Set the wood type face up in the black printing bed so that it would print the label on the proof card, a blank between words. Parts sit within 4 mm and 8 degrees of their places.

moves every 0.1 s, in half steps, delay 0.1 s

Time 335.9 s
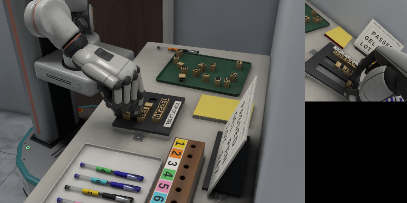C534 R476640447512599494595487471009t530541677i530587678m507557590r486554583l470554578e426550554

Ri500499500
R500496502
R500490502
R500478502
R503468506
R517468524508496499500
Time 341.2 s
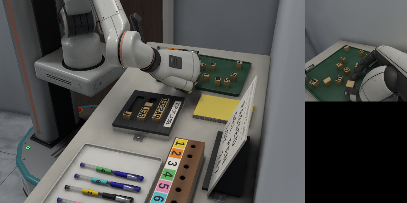C534 R516647500508577564600496492008t529544677i530588678m507557590r486554583l470554578e441557544

hold
Rt500502500
Rt500503499i499497500
Rt500504499
Rt499505498i499496499
Rt499505498i499495498
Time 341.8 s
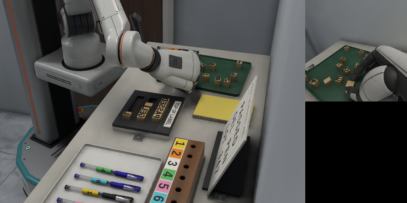C534 R516647500508577564600496492003t529547677i529585679m507557590r486554583l470554578e441557544

Rt501505499i500495498
hold
hold
R498480502
R498464502
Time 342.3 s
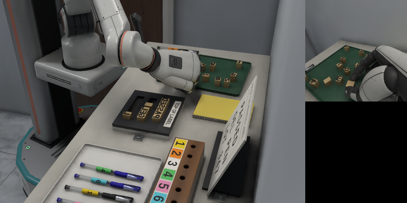C534 R516647500508577564600497492002t529547677i530585678m507557590r486554583l470554578e441557544

R498456502492504501500
R498462504484508502500
R497470508476510501500
R495482511470512503500
R493486513466514504500
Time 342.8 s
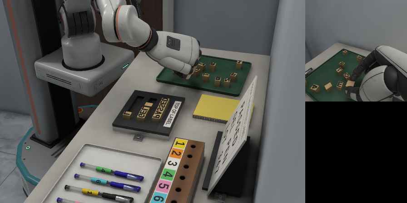C534 R515638500511585552599496486002t529547677i530585678m507557590r486554583l470554578e437551554

R494488515464516504500
R492490515464516506500
R493492513467514508500
R495492513467514508500
R496494515465514510500
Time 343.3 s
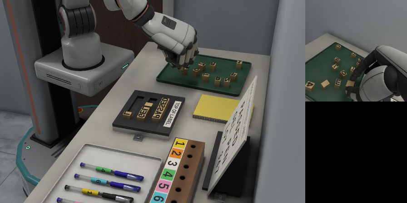C534 R514636502511597521596495473002t529547677i530585678m507557590r486554583l470554578e429544576

R494496515465514510500
R493498513467514510500
R495500513467516512500
R497500512469516514500
R497498510471512513500
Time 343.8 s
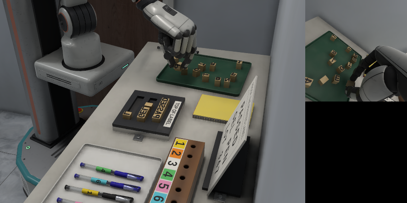C534 R512636503501599490592495461002t529547677i530585678m507557590r486554583l470554578e418543594

R497498508475510511500
R497500508477510511500
R497502508479510510500
R499500508481510510500
R497502508481510510500
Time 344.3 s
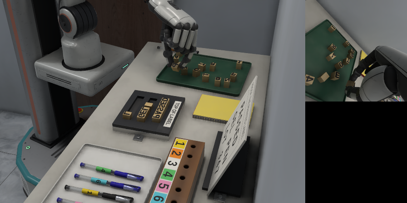C534 R511636505489594469588494453002t529547677i530585678m507557590r486554583l470554578e410544599

R497502506479510512500
R497502506477512513500
R499502506476514515500
R499504506474514517500
R499506508472514519500
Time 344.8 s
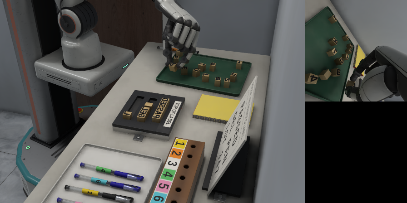C534 R509636506474584452583494445002t529547677i530585678m507557590r486554583l470554578e409544595

R497506508472514521500
R497508506474514521500
R498512504480512516500
R498518504485510514500
R498524502491506509500
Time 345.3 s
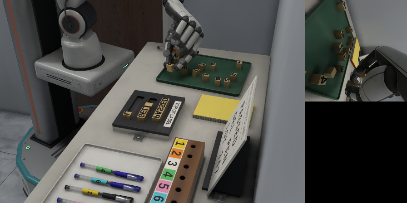C534 R508638508456566439577493437002t529547677i530585678m507557590r486554583l470554578e420543588

R498528500
R498522498
R498510498
hold
hold
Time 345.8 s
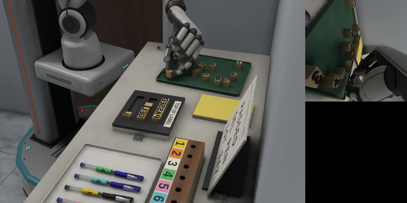C534 R508643508453563438576494436002t529547677i530585678m507557590r486554583l470554578e427543587

hold
hold
hold
R500500498
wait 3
R500504502493502505500
R502510502485504510500
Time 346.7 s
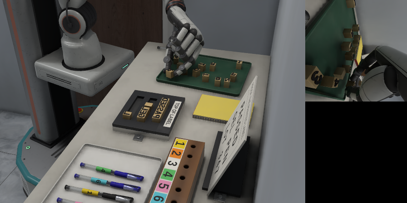C534 R508643507453563438576494436002t529547677i530585678m507557590r486554583l470554578e427543587

R502510502
R500508500
hold
R498502500500500502500
hold
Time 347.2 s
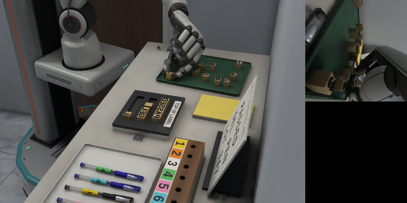C534 R508645507449556435575493435002t529547677i530585678m507557590r486554583l470554578e433543586

R498500500
hold
hold
Rt502495500i500502500
Rt504491500i500504500
Rt505489499i500505500
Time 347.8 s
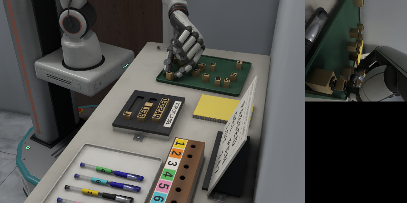C534 R508645508449556435576493435005t530545677i530586678m507557590r486554583l470554578e433543586

Rt503494500i500502500
Rt503498500i500499500
Rt502503501
Rt501507501i500498500
Rt500508502
Rt499510501
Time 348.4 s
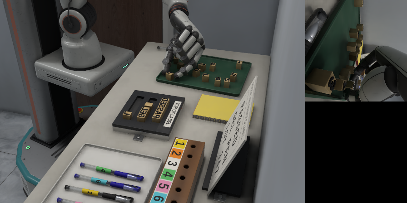C534 R508644508449556435576494435010t531541677i530587678m507557590r486554583l470554578e433543586

Rt499508499
Rt500504498
Rt501496497
Rt502495497i500497500
R498496500t503495496i500496499
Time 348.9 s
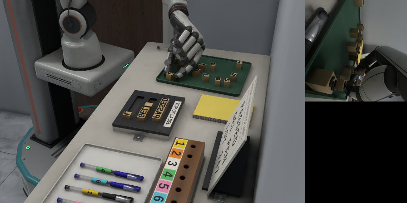C534 R508645508449556435576494435003t530548677i530588678m507557590r486554583l470554578e433543586

R498490500t500496500i500499500
R500478500t498498502i500501500
R500466498500504498500t497500503i500503500
R500468496504516496500
R501476494507532493500
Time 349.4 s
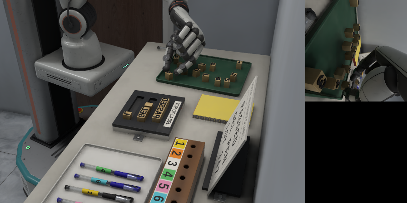C534 R508640508448556435575493434008t530543677i530586678m507557590r486554583l470554578e431543586

R503486492509548489500t499501500
R505492491508560485500
R503494490508564483500
R501494488506566481500
R499494490504566481500
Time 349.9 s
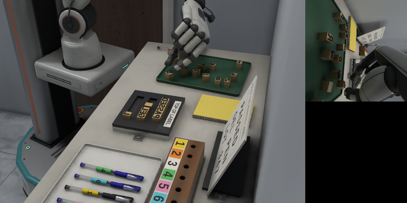C534 R508637507434568468536492407007t529544677i530587678m507557590r486554583l470554578e445546582

R497496490502566482500
R497496490500564482500
R495496491496564482500
R493494491494564483500
R491494491492566483500
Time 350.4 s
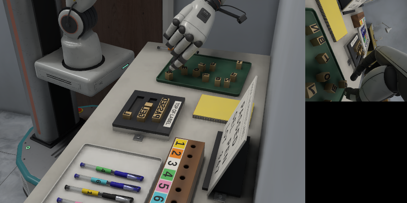C534 R508637507442581509474492404007t529544677i530587678m507557590r486554583l470554578e459552572

R491494493490566483500
R491496495490566485500
R490496497490568483500
R488496497490570483500
R488496499488568483500
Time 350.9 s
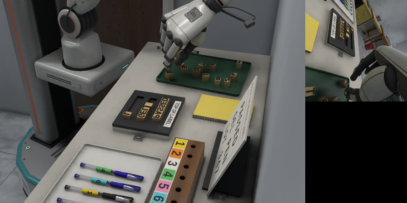C534 R508636507471591530421494440007t529544677i530587678m507557590r486554583l470554578e463557563

R490498501486566485500
R490496501483566490500
R492496501481566494500
R494498505482564498500
R497500506482564502500
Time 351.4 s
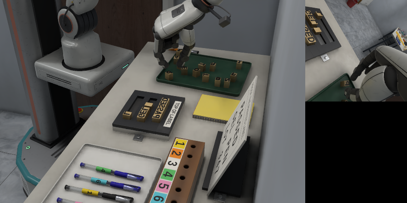C534 R508636506501597523400501501007t529544677i530587678m507557590r486554583l470554578e460556559

R496500504483560506500
R496500504485556506500
R498500504489548505500
R498500504491542505500
R498500502493532505500
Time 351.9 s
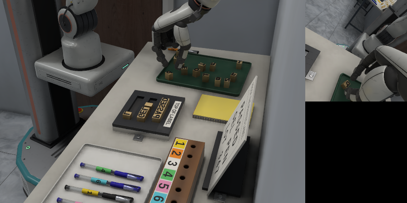C534 R508636506505600505415501553007t529544677i530587678m507557590r486554583l470554578e458556557

R498500502496522504500
R498500502498512502500
hold
hold
hold
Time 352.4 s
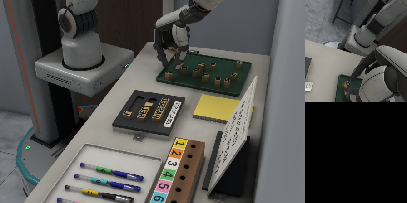C534 R508637507502600500427501568007t529544677i530587678m507557590r486554583l470554578e458557556

R498508500504508502500
R498516500509516505500
R498516500509518509500
R498512500509516509500
R498514502506510503500
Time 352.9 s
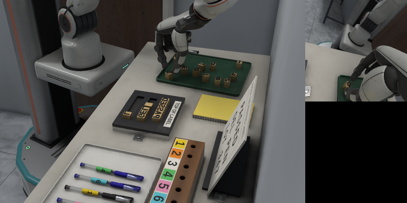C534 R508639507497600506434494575007t529544677i530587678m507557590r486554583l470554578e461560552

R498518500
R498514502
R498510500
R498504500
hold
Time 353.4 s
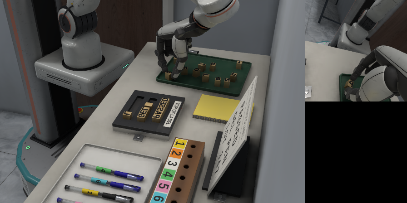C534 R508643507496600508437492577007t529544677i530587678m507557590r486554583l470554578e462561550

R498500500
hold
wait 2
Rt500504500i500497500
hold
hold
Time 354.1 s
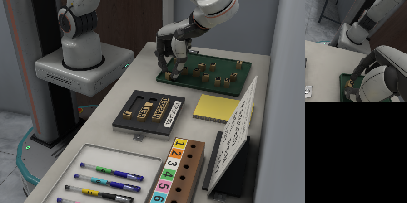C534 R508644507497600508437492577005t529546677i530586678m507557590r486554583l470554578e462561550

Rt499502500i500498500
Rt499503500i500496500
Rt499504499i500495499
Rt499504499i500495499
Rt500505498i500494498
Rt502505498
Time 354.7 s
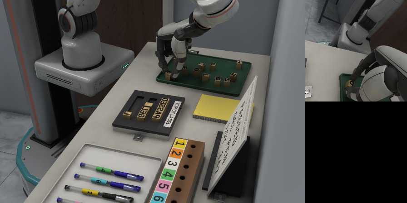C534 R508644507497600508437492577003t528547677i530584679m507557590r486554583l470554578e462561550

hold
R498498502
hold
hold
hold
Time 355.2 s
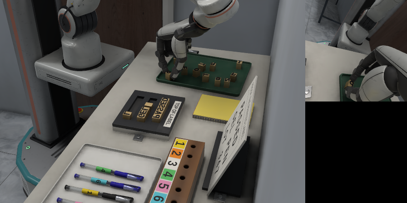C534 R508644507497600508437492577003t529546677i530584678m507557590r486554583l470554578e462561550

R498482502493500495500
R496466502487498489500
R494454501489482491500
R496456496495460494500
R494464487498438498500
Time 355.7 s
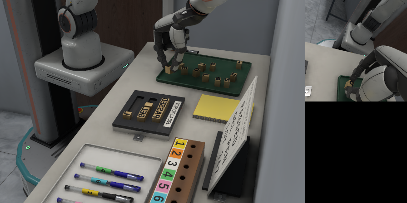C534 R507637507502600501429501571003t529546677i530584678m507557590r486554583l470554578e458557555

R489472477498424500500
R489478473498420502500
R489482471498418504500
R489488471499418506500
R491490471499416508500
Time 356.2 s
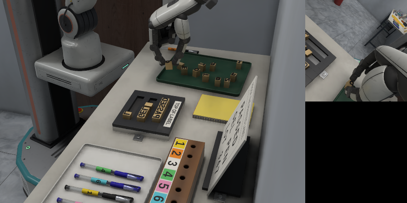C534 R505630500501600502400501506003t529546677i530584678m507557590r486554583l470554578e456553562

R491492473497416508500
R491494475493416509500
R489494477491416509500
R489494477493418507500
R487496475494416503500
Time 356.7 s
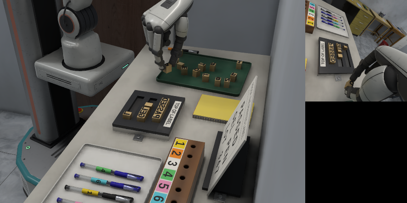C534 R502629492493600497426493433003t529546677i530584678m507557590r486554583l470554578e445547573

R487496475496418500500
R487496477498418498500
R487496477498418498500
R488498479498424498500
R488500479500428496500
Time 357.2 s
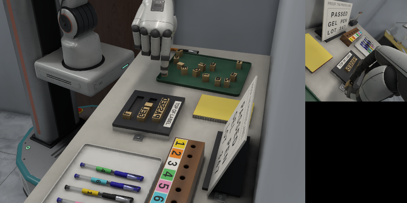C534 R500629485496600493494493400003t529546677i530584678m507557590r486554583l470554578e424543587

R487498477500440496500
R489496477498452496500
R489500477498460498500
R487500473498464498500
R487500473500466498500
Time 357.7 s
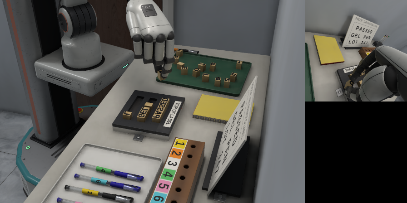C534 R498629479501600492542493410003t529547677i530584678m507557590r486554583l470554578e419543593

R489500471500468498500
R489502471500468498500
R489502471500468498500
R489504471500466498500
R489504471500464498500
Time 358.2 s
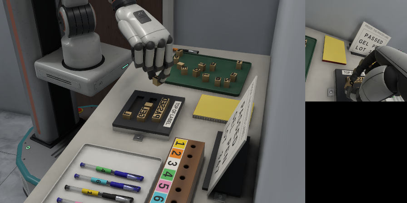C534 R495629472504600493568493427003t529547677i530584678m507557590r486554583l470554578e422543588

R487506471500462498500
R489510471500456498500
R489514471500454498500
R492520479500460498500
R494524487500468500500
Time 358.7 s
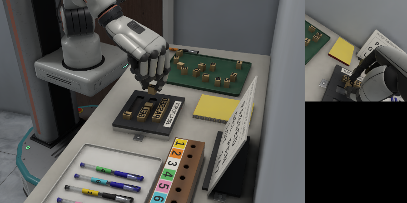C534 R492632464507600495591491459003t529547677i530584678m507557590r486554583l470554578e427544574

R498528496500482500500
R498526500502494500500
R498514502
hold
R498498502
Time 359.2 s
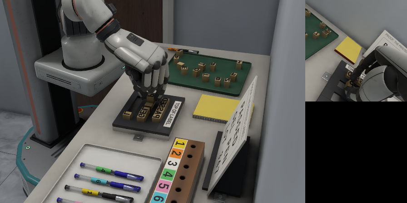C534 R492638463508600496595492470003t529547677i530584678m507557590r486554583l470554578e428546565

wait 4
R500498502
hold
hold
hold
R498502500498500502500
R498504498498502504500
R500504498
R500502500
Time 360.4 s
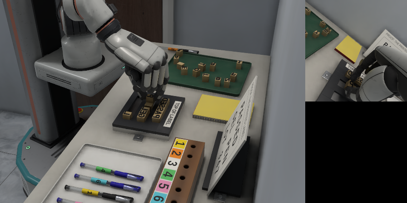C534 R491639462506600495595493469003t529546677i530584678m507557590r486554583l470554578e429546566

R500502500
R500502500498500498500
R498502498497500494500
R494502497497500492500
R494502497497500494500
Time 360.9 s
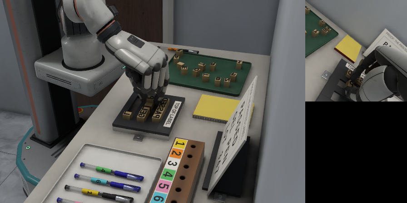C534 R491640462507600495595491469003t529546677i530584678m507557590r486554583l470554578e428546565

R495500494500500496500
R497500494500500498500
R497500494
R497500494500500498500
R497500494
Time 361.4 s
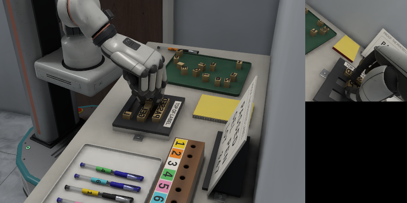C534 R491640460511599494594488469003t529546677i530584678m507557590r486554583l470554578e428546564

R498500498
hold
hold
Rt502495500i500503500
Rt504491500i500504500
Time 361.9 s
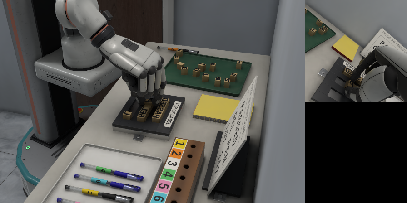C534 R490640459512599494594487469003t529546677i530584678m507557590r486554583l470554578e428546564

Rt505489500i500505500
Rt501496500i500502500
Rt498503500
Rt497506500i500499501
Ri500497500
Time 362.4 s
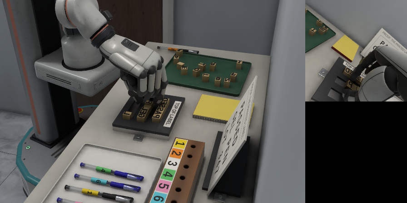C534 R490640459512599494594487469013t532538677i530587678m507557590r486554583l470554578e428546564

Ri500495500
Ri500498500
Rt499500500i500501500
Ri500503499
Ri500505500
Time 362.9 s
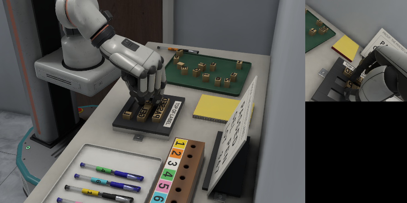C534 R490640459512599494594487469007t530542677i530584678m507557590r486554583l470554578e428546564

Ri500502500
R500496500
R500490500i500499501
R500478502
R501466506498506500500t499500500i500499500
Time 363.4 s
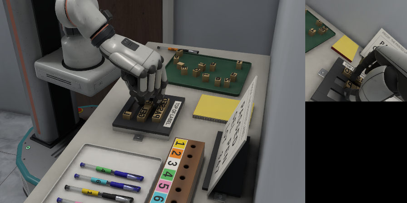C534 R490640459511599494594487469008t530542677i530587678m507557590r486554583l470554578e428546564

R506466517498522500500
R514472533500538500500
R519482540500544502500
R521488544500544502500
R521492542500538500500
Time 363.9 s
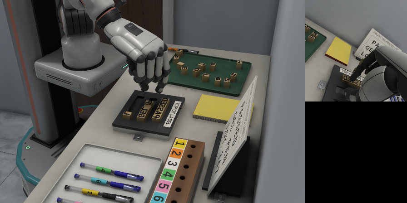C534 R493633465509599492584488447008t529542677i530586678m507557590r486554583l470554578e426543578

R521494542500534500500
R519496540500530502500
R518496538500526502500
R518496536500526500500
R518498534500524500500
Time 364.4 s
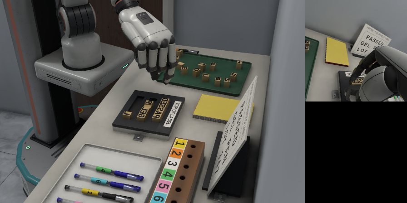C534 R498631476506599490564488424008t529542677i530586678m507557590r486554583l470554578e421543591

R518498534500524500500
R518498534500526500500
R516498532500528502500
R516500530502534502500
R515498528502540500500
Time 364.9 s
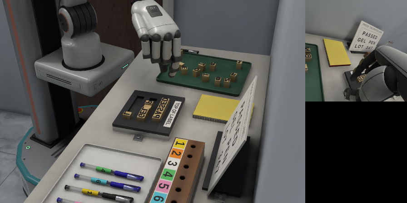C534 R503631485503599488544488411008t529542677i530586678m507557590r486554583l470554578e416543595

R515498528502550500500
R515498528502564500500
R518500530502574502500
R520502532502576502500
R520504532502578502500
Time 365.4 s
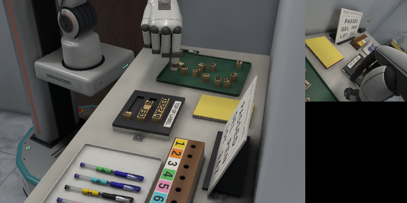C534 R507631494498599489492489401008t529542677i530586678m507557590r486554583l470554578e422543588

R518504534504580502500
R520506538506584501500
R521508542506586499500
R521510542506584499500
R521510542506580499500
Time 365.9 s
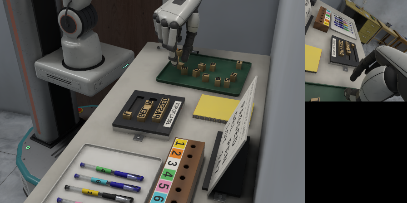C534 R512631504493600493425490435008t529542677i530586678m507557590r486554583l470554578e447547576

R519512540506572499500
R516516536504562500500
R514518531504552500500
R508520519506540499500
R503518512506528499500
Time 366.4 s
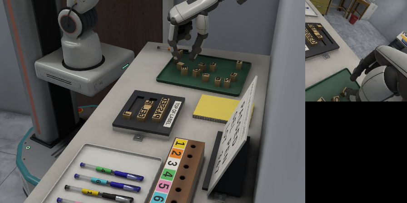C534 R517634514492600498401491492008t529542677i530586678m507557590r486554583l470554578e464555568

hold
hold
R498500500502500498500
R498500500
hold
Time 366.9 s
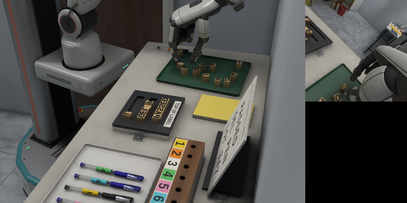C534 R518637516492600501400492504008t529542677i530586678m507557590r486554583l470554578e466557565

hold
hold
hold
hold
Rt500501500i500502500
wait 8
R496512500500502500500
